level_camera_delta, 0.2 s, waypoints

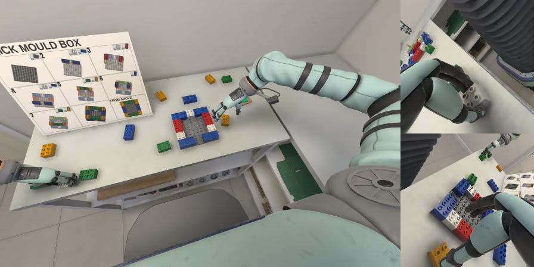R 119 441 325, 0 100 0, -95 0 -30, 78, tips 13 -6 105, 20 84 105, 5 85 105. L -426 509 91, 0 100 0, -98 0 -18, 31, tips 12 -18 105, 20 -61 105, 5 -61 105. Base. Head -15 53. Camera 529, 4 87 49, 100 -4 0

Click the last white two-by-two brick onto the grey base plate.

R500500500500500500501t500500500i500500500m500501500 L500500500500500500483t500496500i500504500m500504500 B500500500
